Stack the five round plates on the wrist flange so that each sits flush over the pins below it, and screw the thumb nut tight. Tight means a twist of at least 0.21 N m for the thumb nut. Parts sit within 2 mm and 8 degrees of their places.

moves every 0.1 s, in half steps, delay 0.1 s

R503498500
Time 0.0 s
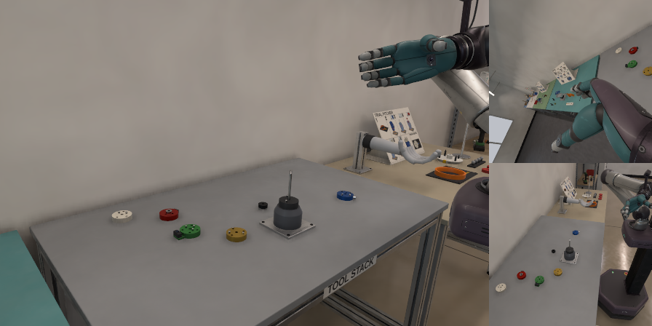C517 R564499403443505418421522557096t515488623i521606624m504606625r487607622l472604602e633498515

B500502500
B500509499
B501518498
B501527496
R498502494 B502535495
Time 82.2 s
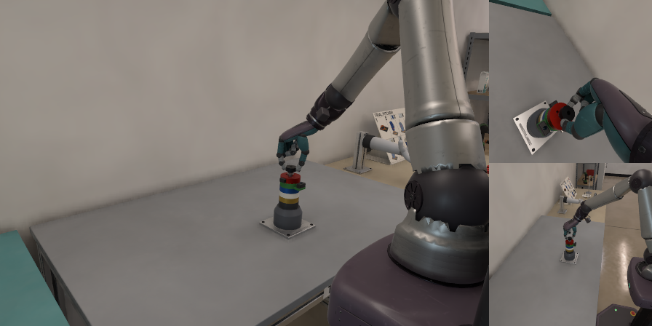C517 R534577493499600500405499532013t514526624i515564625m506545563r490542556l478541551e572474415

R526504501t500499500i500501500r500499500
R539504509t500496500i500502499r500499500
R547506513t500493500i501501499
R547506510499498498500t501490501i501504499m500499505r500499502l500500503
R542504497i501501499m500498507r500499506l500499503
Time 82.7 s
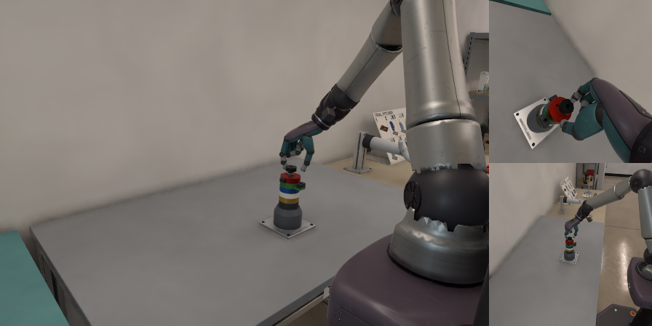C517 R539577494499600501405499532022t514524624i514577626m506545563r490542556l478541551e573474416

R537504483m500499509r500499505l501498506
R525502470500496500500l500498504
R515502462i502493500m500501504r500500502l500500503
R497502458i503493500r500500502l500500502
R480504455i503494500e493492487
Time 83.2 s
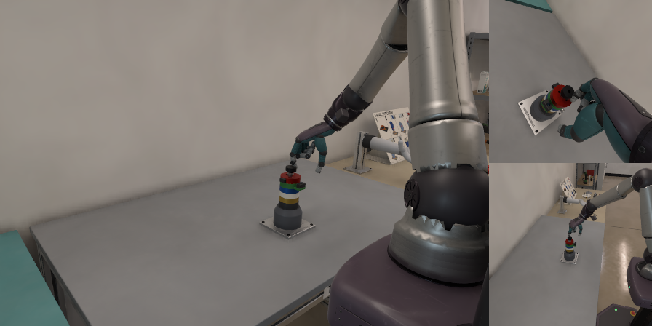C517 R547577492500600501405499532031t515516625i513580625m506543573r490540562l478539557e576473414

R468504466499494498500m500500501r500500502
R459506478i502504501r500500502l500500501
R458504496i501507501
R459504512500496500500i500509502r500500502
R467504526500496500500i499511502
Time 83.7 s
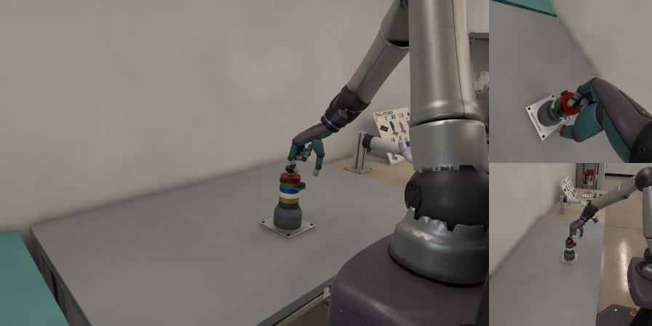C517 R542577486500600500405500530025t515516625i517569624m507544574r490540565l478539559e574472411

R480504537i499512501
R496502542i497511500
R512504541500498500500i497505499
R524502530i497500500
R532504517i498497500
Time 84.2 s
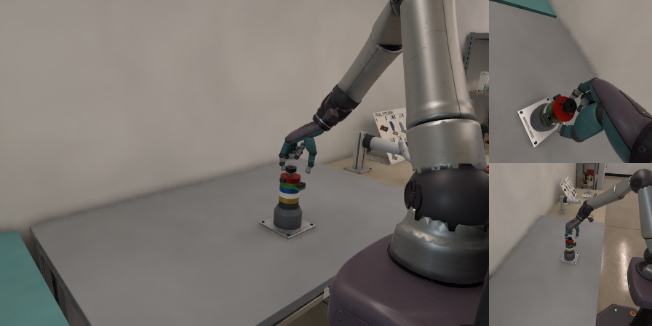C517 R539577492500600500404500528033t515516625i516584626m507544574r490540566l478539559e573474416

R534502500502498499500i499495500
R532502487i500493500
R523502474500496500500i501492500
R513502463i502490500
R497504458i503490500
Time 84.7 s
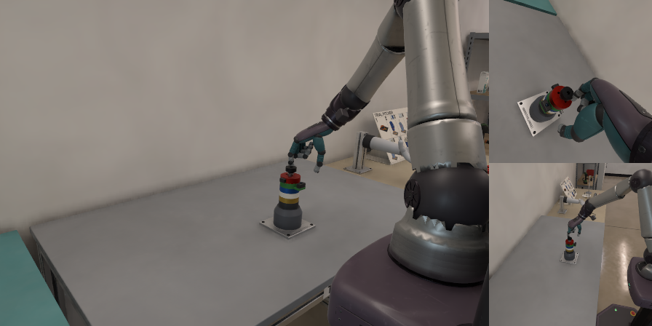C517 R546577494500600501404500527033t515516625i513584625m507544574r490540566l478539559e575475416

R480504458i502495500
R467504467499496498500i502500500
R459504480499496498500i501503500
R455504496i501506501
R458504510500496500500i500509501
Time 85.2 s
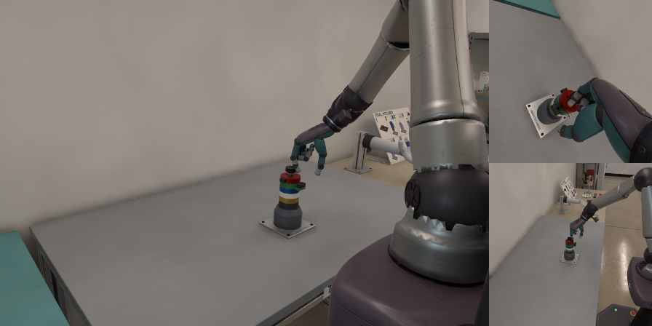C517 R544577487500600500403500526025t515516625i516568624m507544574r490540566l478539559e575472413

R467504526500496500500i499512501
R478504538i498515501
R494502544502498499500i498515501
R511502546i497511501
R522504531i497502500
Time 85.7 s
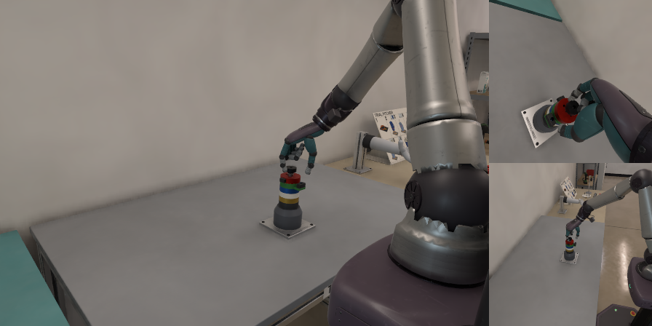C517 R538577491500600500403500523032t515516625i517582625m507544574r490540566l478539559e573475416

R530502518500498500500i497498500
R532502499i498496500
R532502487i499494500
R523502474500498500500i501493500
R513504463i502490500
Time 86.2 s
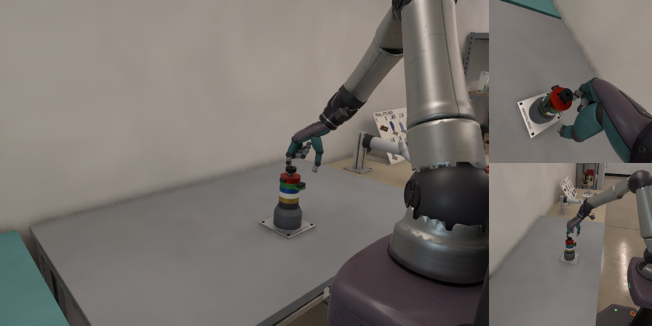C517 R544577494500600500402500522034t515516625i512586625m507544574r490540566l478539559e575476418

R496504456500496500500i503489500
R480504455i502492500
R467504467500494500500i502499500
R459504480i501503500
R456504497499494498500i501506501
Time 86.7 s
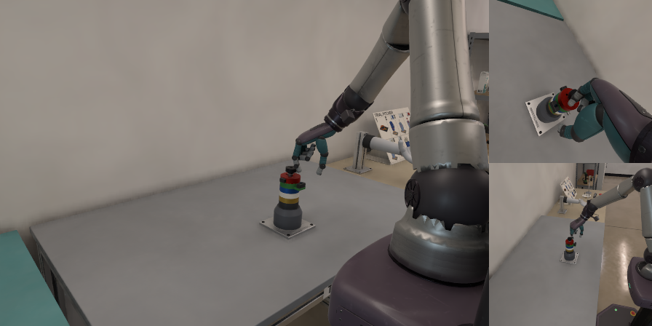C517 R545577488500600501402499522025t515516625i515569625m507544574r490540566l478539559e576473414

R460504509i500509501
R468504513i499513502
Ri498516502
Ri498515501
Ri498510500
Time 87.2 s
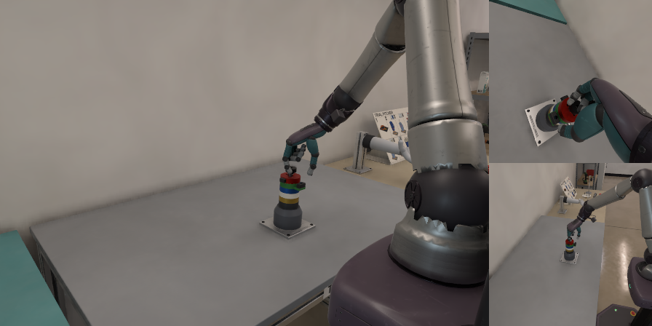C517 R539578488500600500402500518028t515516625i517575626m507544574r490540566l478539559e574474415

Ri497504499
hold
Ri498497500
Ri499496500
Ri500495500
Ri500494500
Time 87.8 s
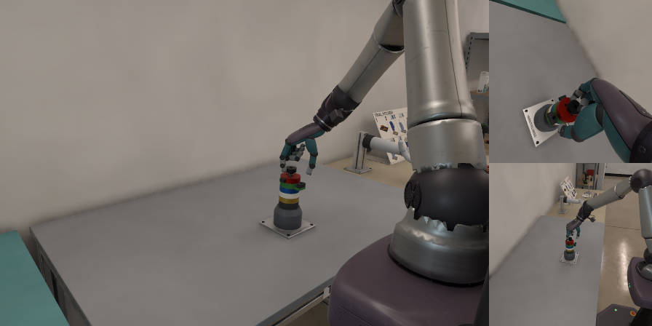C517 R539578489500600500402500519032t515516625i514583625m507544574r490540566l478539559e574474416

R497502500i501493500
Ri501493500
Ri501492500
Ri501492500
Ri501491500
Ri501491499
Ri501491499
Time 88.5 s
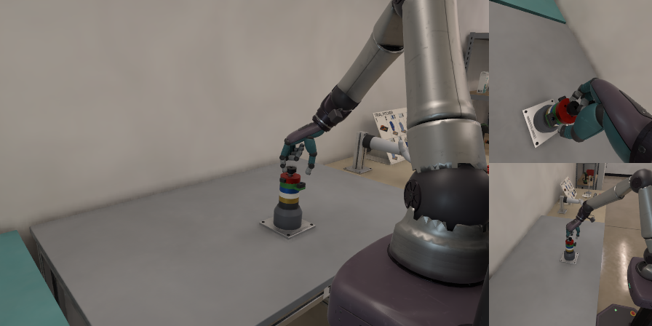C517 R538578489500600500402500519031t515516625i514580626m507544574r490540566l478539559e574474416

Ri501491499
hold
Ri501491499
hold
R500504507
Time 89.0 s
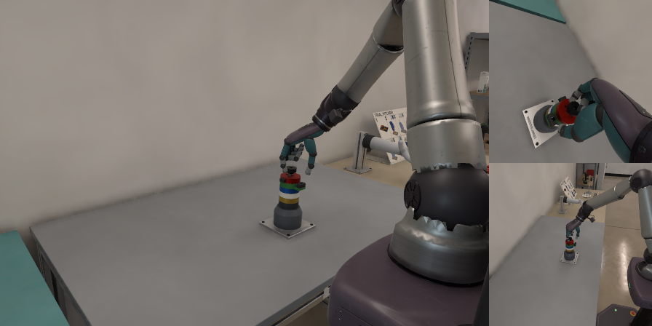C517 R538578489500600500402500519030t515516625i515578625m507544574r490540566l478539559e574474416

R497504520i500491499
R502504530
R511502536
R526502533i499493499
R536504523
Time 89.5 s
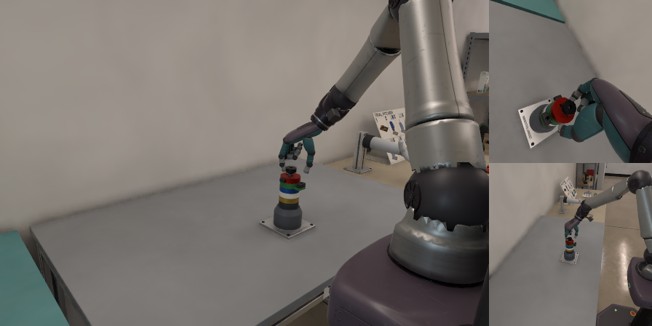C517 R538578493500600500402500518030t515516625i516578626m507544574r490540566l478539559e574476418

R540504508
R539504489i501490499
R531502475
R520502463
R504502458
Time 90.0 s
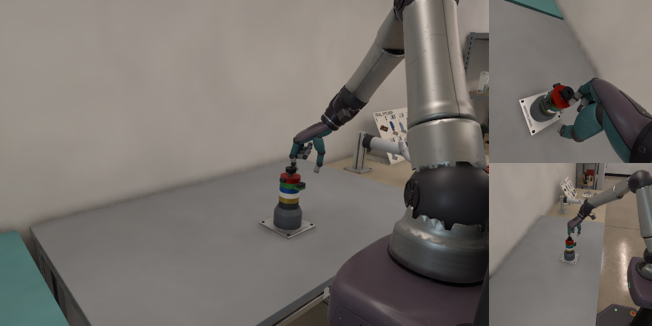C517 R546578494500600500402500520026t515516625i514571625m507543574r490540566l478539559e576476419

R490504458i501500500
R475504466i501503501
R465504476i501506501
R457504489i501508501
R458504503i500511501e483510514
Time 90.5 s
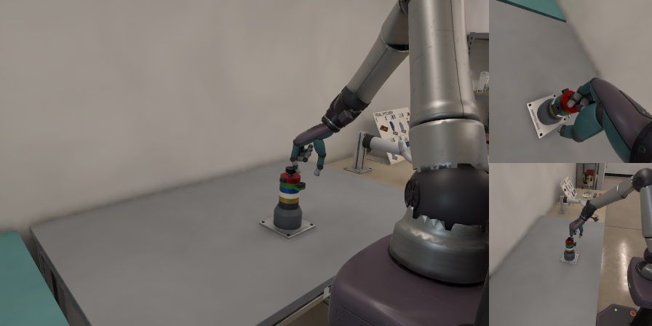C517 R544578488500600500402500519024t515516625i516567624m507544574r490540566l478539559e576474415

R462504520i499513502
R473502534i498516502
R490502541i498514501
R506502543i498508500
R519504530i498501500
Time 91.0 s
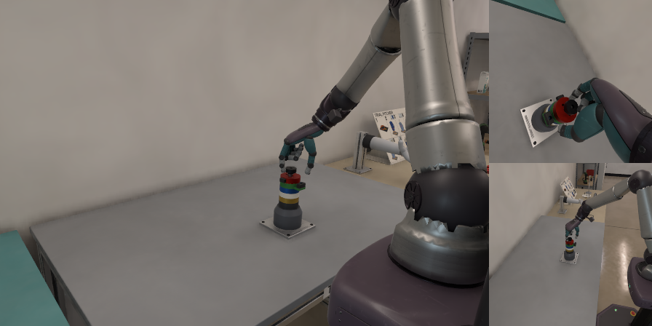C517 R539578492500600500402500519032t515516625i516584626m507544574r490540566l478539559e573475417

R526504518i498499500
R534502505i498496500
R533502491i499495500
R528502477i500493500
R520502466i502490500
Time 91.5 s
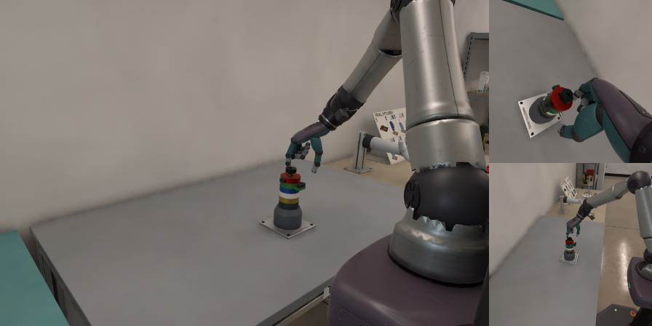C517 R544578495500600500402500519034t515516625i512586626m507544574r490540566l478539559e575477420

R504502458i503489499
R486504453i503490499
R471504459
R461506474
R457506489i501506501
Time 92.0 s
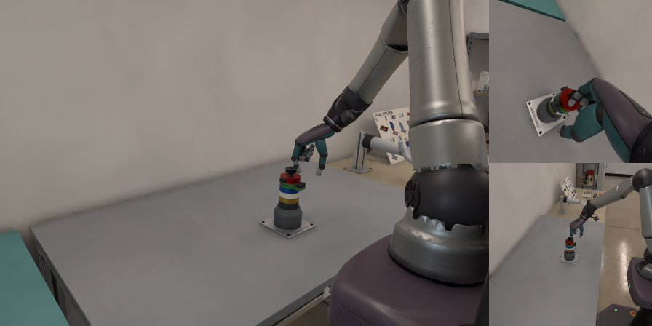C517 R545578488500600500402500520025t515516625i516569624m507544574r490540566l478539559e576474415

R456504504i500509502
R462504520i499512502
R473502534i498514502
R474502536500492500500i498513501
R471500531503476500500i497511500
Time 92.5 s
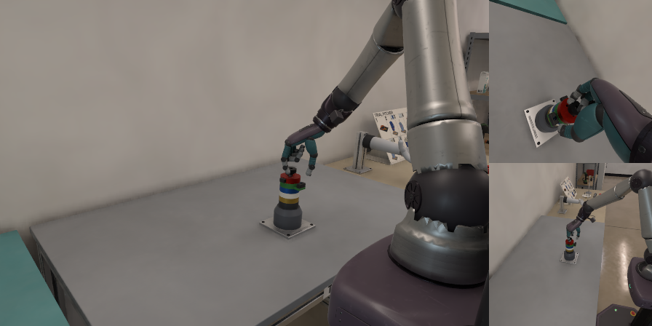C517 R538578489500600500402500518029t515516625i518578626m507544574r490540566l478539559e574475416

R469502515500452500500
R475502503500426500500i499497500
R486502501500406500500i500494500
R494502499500396500500
R497502500500392500500
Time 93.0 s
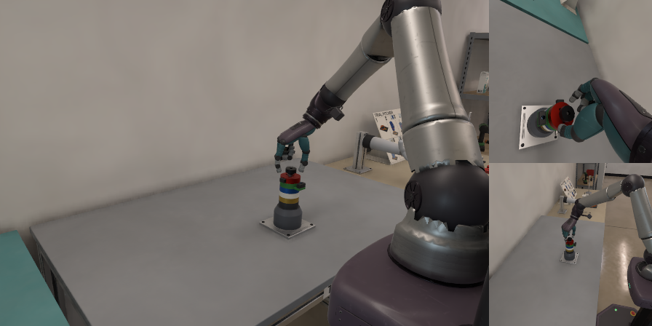C517 R534578492500600501403500477030t515516625i515579626m507544574r490540566l478539559e573481425

R499502498500392500500e478570568
R499502498499412498500
R499504498499444498500
hold
hold
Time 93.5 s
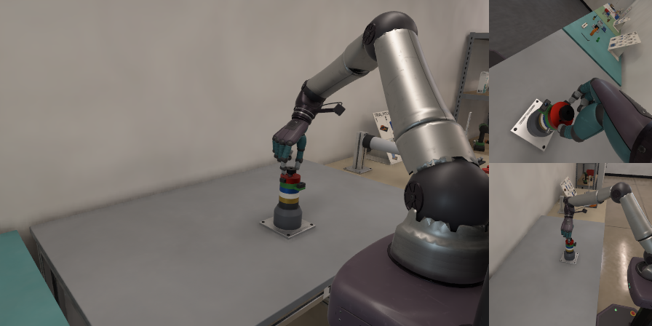C517 R534578492500600501433500426030t515516625i515578626m507544574r490540566l478539559e569492436

R497502500
hold
Rt500501500i500498500
Rt500505500i500495500
Ri500495500
Rt500505500i500494500
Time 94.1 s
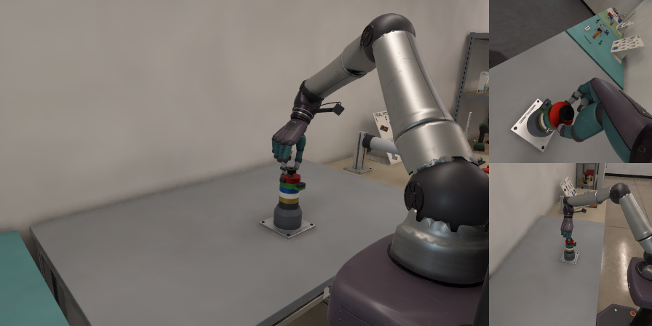C517 R534578492500600500435500424027t515517625i515576626m507544574r490540566l478539559e569493437

Rt500505500i500494500
Rt500505500i500494500
Rt500505500i500494500
Rt500505500i500494500
Rt499506500i500494500
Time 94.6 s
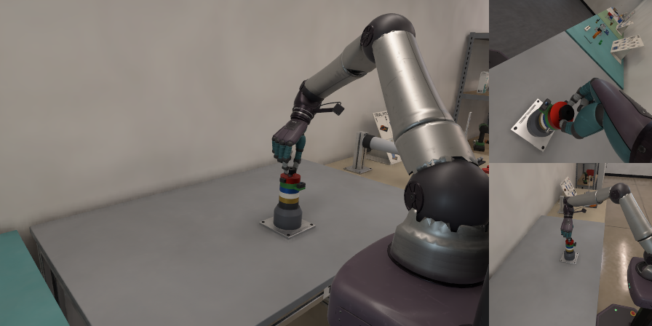C517 R534578493500600500434500424016t515525625i515567626m507544574r490540566l478539559e569493437

R498502497500506500500t500508498i501492498r500500499
R498502497498516501500t501519494i503481493m500500497r500500497l501500498
R499502498498534501500t503530488i505471487
R499502498500554500500t503532487i505471487m500500497r500500497l501501497
R499502498500572500500t504533487i504470487m500500497r500500497
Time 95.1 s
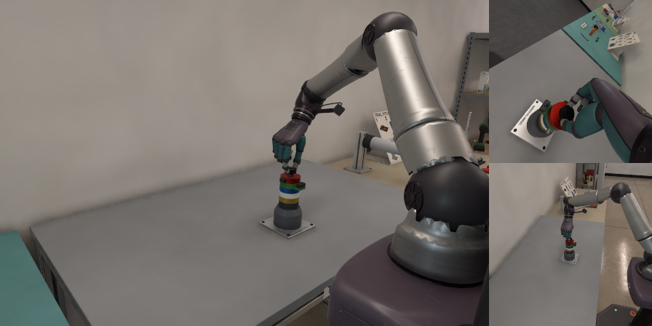C517 R534578492500600500429500430012t514527624i516564625m507544572r490540564l479539558e570492436

R498500497500584500500t506532488i503470487m500500497l500500498
R497500500500592500500m500500497r500500497l500500498
R497500500500594500500t510532488m500500497l500500498
R497500500502588499500t511532488m500500497r500500497l500501498
R497500500502580499500
